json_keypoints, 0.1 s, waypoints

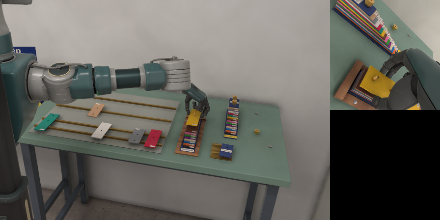R 432 -608 58, -5 0 -100, -18 -98 1, 42, tips 15 17 124, 23 74 125, 6 74 126, -10 41 63, -21 39 57. Base. Camera -862 -474 768, 88 0 -48, 2 -100 4
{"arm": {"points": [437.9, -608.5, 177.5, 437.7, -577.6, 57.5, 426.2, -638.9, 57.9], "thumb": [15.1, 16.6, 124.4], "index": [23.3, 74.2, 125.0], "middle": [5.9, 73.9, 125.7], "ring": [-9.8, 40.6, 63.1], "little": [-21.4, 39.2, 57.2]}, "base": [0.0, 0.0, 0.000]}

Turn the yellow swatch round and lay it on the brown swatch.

{"arm": {"points": [437.7, -609.0, 167.6, 436.1, -585.3, 47.6, 427.3, -632.1, 47.9], "thumb": [14.8, 20.1, 124.5], "index": [23.6, 72.9, 125.2], "middle": [5.8, 72.3, 125.4], "ring": [-9.8, 40.8, 64.2], "little": [-21.7, 39.3, 58.6]}, "base": [-0.1, -0.9, 0.000]}
